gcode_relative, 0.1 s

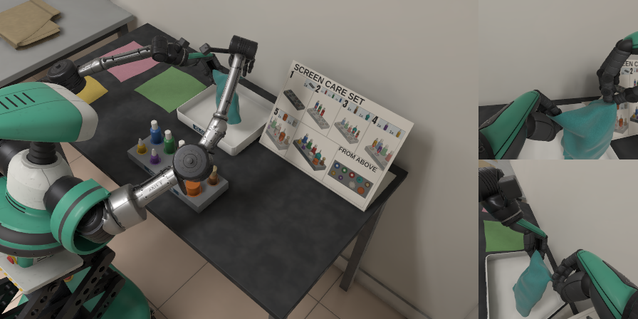R 720 -204 243, 5 8 -100, 79 61 9, 0, tips 15 45 122, 21 57 125, 4 55 124, -13 53 122, -28 55 109. L 740 -117 165, 6 -68 -73, -100 -3 -6, 0, tips 16 -46 122, 21 -55 125, 4 -48 124, -13 -47 122, -28 -50 109. Base. Camera -159 -912 1124, 52 41 -75, 62 -78 1

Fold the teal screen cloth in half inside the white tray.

T1 G91 G1 X1.1 Y-0.5 Z-1.1 A0.6 B0.0 C-1.5 S0.0
T2 G91 G1 X0.9 Y4.0 Z3.2 A1.6 B-0.7 C-1.5 S0.1
